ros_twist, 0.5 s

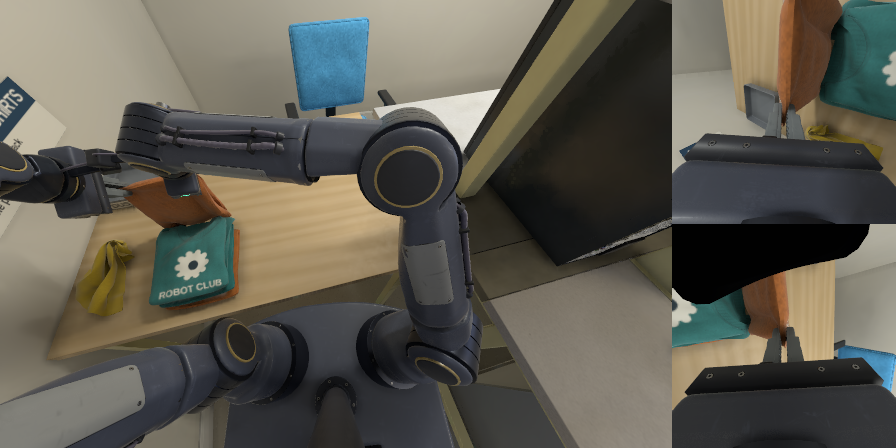R 415 288 223, 51 37 -78, 80 14 59, 7. L 390 419 221, 58 11 -81, -80 -14 -59, 6. Base. Head -5 58. Camera 40 -4 585, 53 -5 -85, -9 -100 0

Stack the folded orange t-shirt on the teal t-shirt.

right_twist: {linear: {x: -0.108, y: -0.020, z: -0.038}, angular: {x: 0.00, y: 0.00, z: 0.00}}
right_gripper: {position: 0.007}
left_twist: {linear: {x: -0.108, y: -0.018, z: -0.039}, angular: {x: 0.00, y: 0.00, z: 0.00}}
left_gripper: {position: 0.004}
cmd_vel: {linear: {x: 0.000, y: 0.000}, angular: {z: 0.000}}
head: {pan: 0.00, tilt: 0.00}
